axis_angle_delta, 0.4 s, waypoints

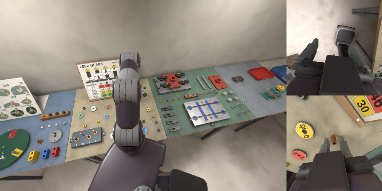R 179 -557 33, 0 1 -100, -13 -99 -1, 33. L 356 282 237, 0 0 -100, 0 -100 0, 94. Base. Head -72 54. Camera -36 -72 826, 18 -55 -81, -95 -30 0

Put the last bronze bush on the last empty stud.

right position: -0.1 0.1 -0.4; rotation: -0.20 -0.17 -0.96 0.9
left position: 0.0 0.0 0.0; rotation: -0.79 -0.61 0.07 0.1
base: 0.0 0.0 0.0
